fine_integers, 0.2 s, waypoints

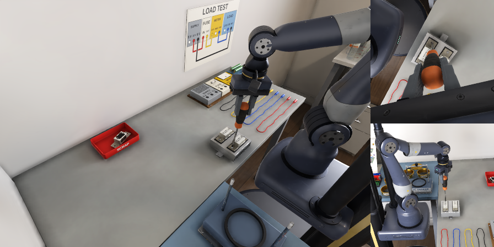R 283 148 221, -1 3 -100, 67 74 2, 29. Base. Camera 51 693 637, 50 -57 -65, -72 -69 5
28261,14808,22117,-11212,-29072,-412,2887,0,0,0

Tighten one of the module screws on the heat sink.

28222,14780,21692,-13715,-28008,-435,39,9,-4,-1
